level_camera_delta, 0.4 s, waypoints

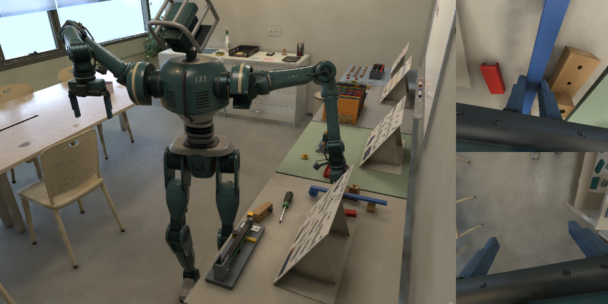R -478 442 1159, 0 100 0, 98 0 -19, 110. L 446 868 1271, 20 98 -7, 44 -2 90, 21. Base. Camera 925, -2 46 89, 100 3 0

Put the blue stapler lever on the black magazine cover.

R499500501 L454366473500478503491 B500500500
